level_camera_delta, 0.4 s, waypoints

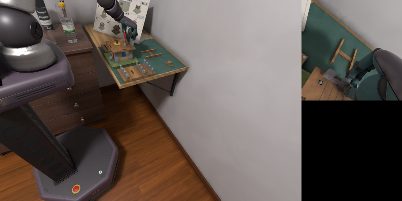R -89 383 847, 5 100 -4, 89 -3 45, 1, tips 14 38 124, 23 53 126, 6 55 125, -10 43 56, -22 42 51. Base. Camera 1293, 6 73 68, 100 -9 0

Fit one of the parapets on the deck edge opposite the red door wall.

R501511500500500500499t502517494i498491496m499492496r500500500l500500500 B500500500
